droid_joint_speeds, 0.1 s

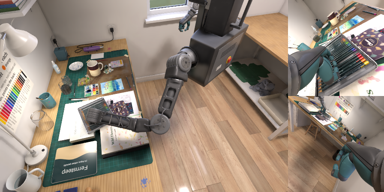R joints 26 71 -12 112 104 -82 -41, 450 -332 989, 0 0 -100, 35 94 0, 6, tips 18 32 106, 18 62 108, 6 43 74, -10 40 66. L joints -39 46 54 89 84 -68 -50, 295 691 798, -1 2 -100, -98 19 1, 0, tips 18 -35 106, 19 -54 109, 7 -45 63, -10 -43 55. Torso joints 365. Base. Camera -364 818 1678, 52 -42 -75, -66 -75 -5

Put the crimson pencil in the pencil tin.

[0.00, 0.00, 0.00, 0.00, 0.00, 0.00, 0.00, 0.94, 0.000, 0.000, 0.000, 0.000, 0.000, 0.000, 0.000, 0.000, 0.000, 0.000, 0.000, 0.000, 0.00, 0.00, 0.00, 0.00, 0.00, 0.00, 0.00, 0.93, 0.000, 0.020, 0.000, -0.005, -0.035, -0.006, 0.000, 0.001, 0.012, 0.000, 0.005, 0.015, 0.000, 0.000, 0.000, 0.00]
